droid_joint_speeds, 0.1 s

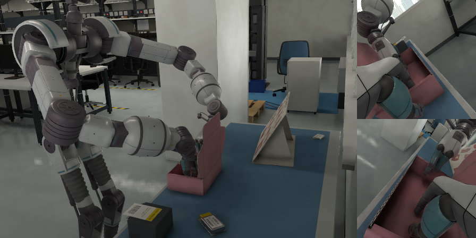R joints 73 36 -92 89 90 -43 -44, 605 -27 25, 1 -5 -100, 2 100 -5, 12, tips 21 35 154, 23 81 155, 9 54 93. L joints 78 49 -101 91 124 -40 -81, 585 151 46, 0 -13 -99, 6 99 -13, 7, tips 22 -37 153, 24 -76 154, 9 -53 83. Torso joints 547. Base. Camera 1149 -1190 714, -43 85 -30, 90 44 -6

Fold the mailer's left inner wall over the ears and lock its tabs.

[0.00, 0.02, 0.00, 0.03, 0.00, 0.00, 0.01, 0.88, 0.000, 0.000, 0.000, 0.000, 0.000, 0.000, 0.000, 0.000, 0.000, 0.14, 0.04, -0.08, 0.14, -0.08, 0.03, 0.17, 0.89, 0.000, 0.000, 0.000, -0.004, -0.020, 0.005, -0.004, -0.006, 0.050, 0.002, 0.000, 0.000, 0.00]
